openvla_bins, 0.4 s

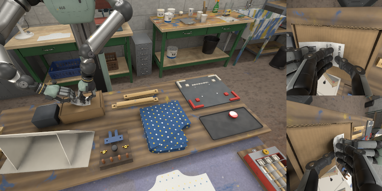R -429 23 834, 68 37 63, 68 -63 -37, 0, tips 0 -5 143, 23 13 147, 0 10 143, -23 13 147. L -353 23 859, -29 74 61, 92 4 39, 3, tips 0 10 144, 23 -10 147, 0 -11 146, -23 -11 147. Base. Camera 717, -1 -71 -71

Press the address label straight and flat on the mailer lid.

128 128 128 128 128 128 6 128 125 128 128 132 128 128 131 128 128 132 128 128 128 128 128 128 128 22 128 130 129 128 128 128 128 128 128 128 128 128 128 128 128
